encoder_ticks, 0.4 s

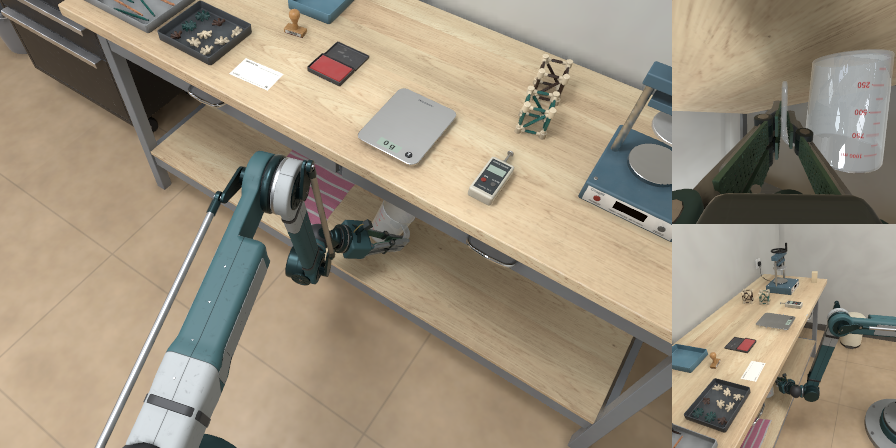R joints 72 83 166 -59 61 -102, 108 -991 356, -56 -69 -45, 75 -66 7, 9. Torso joints 7. Camera -331 -18 1965, 33 -47 -82, -82 -58 0
2871,2997,3940,1375,2738,893,9,7

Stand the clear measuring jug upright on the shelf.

2871,2997,3939,1376,2738,872,24,7
